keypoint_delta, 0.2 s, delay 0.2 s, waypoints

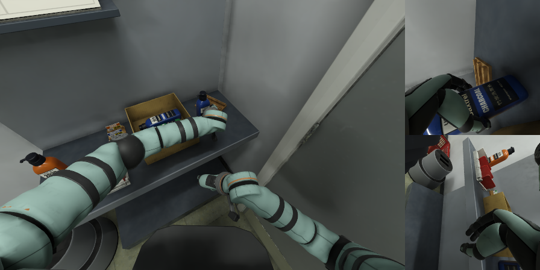R 20 561 213, 7 94 32, -95 -3 31, 15, tips 12 26 104, 18 53 105, 4 53 105. L 2 506 522, -61 60 51, -64 0 -77, 52, tips 13 -8 105, 18 -72 106, 3 -72 105. Base. Head 1 48. Camera 1421, 0 79 62, 100 0 0

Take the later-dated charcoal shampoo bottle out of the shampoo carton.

R500500499504500501495500504t500499500i500500500m500500500 L500500500497499497503499503t500501500i500499500m500499500 B500500500
